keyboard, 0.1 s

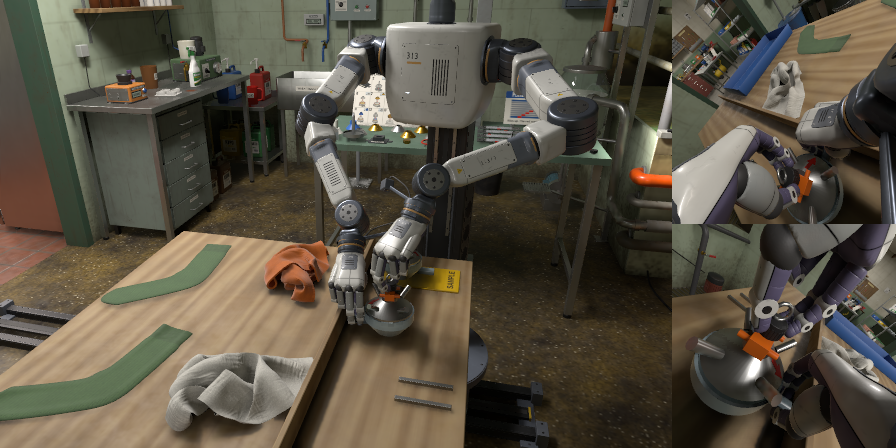R 35 639 929, 3 98 -18, -14 -18 -97, 13, tips 15 32 124, 23 60 125, 6 60 125, -11 43 56, -22 42 51. L 103 545 918, 1 100 0, 72 -1 69, 20, tips 16 -29 124, 23 -63 125, 6 -64 125, -10 -41 57, -21 -40 52. Base. Camera 662, -1 41 91, 100 2 0

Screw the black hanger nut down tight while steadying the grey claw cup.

R> x13 L> e7 x15
